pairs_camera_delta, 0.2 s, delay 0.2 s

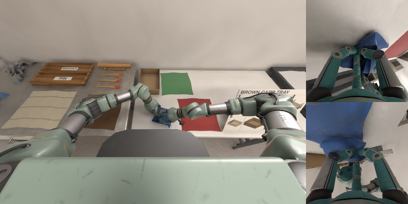R 49 101 693, -69 23 69, -64 24 -73, 4, tips 0 -13 148, 10 4 147, -6 1 148. L 33 84 751, 43 63 65, 65 -71 26, 3, tips 0 10 147, 8 -5 147, -8 -5 147. Base. Head 0 57. Camera 1495, 0 -54 -84

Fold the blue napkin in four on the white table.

R: position x=+0 y=+0 z=+0 grip=+1 thumb thumb_x=+0 thumb_y=+16 thumb_z=-8 index index_x=-19 index_y=-9 index_z=-12 middle middle_x=+21 middle_y=-10 middle_z=-13 | L: position x=-1 y=+2 z=+5 rotation rx=+0.0 ry=-0.3 rz=-0.4 grip=+1 thumb thumb_x=+0 thumb_y=+0 thumb_z=+1 index index_x=+2 index_y=-1 index_z=+1 middle middle_x=+0 middle_y=+0 middle_z=+0 | base forward=+0 left=+0 turn_left=+0.0
